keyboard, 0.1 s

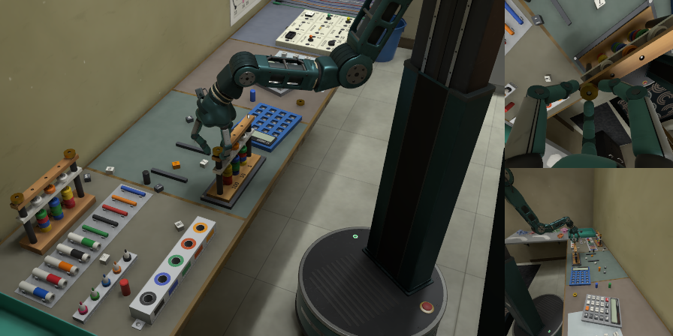R -87 830 1093, 0 100 0, 100 0 0, 36, tips 0 -26 152, 23 13 152, -23 13 152. Base. Camera 1008, 0 63 77, 100 0 0

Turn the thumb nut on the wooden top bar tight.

> x1
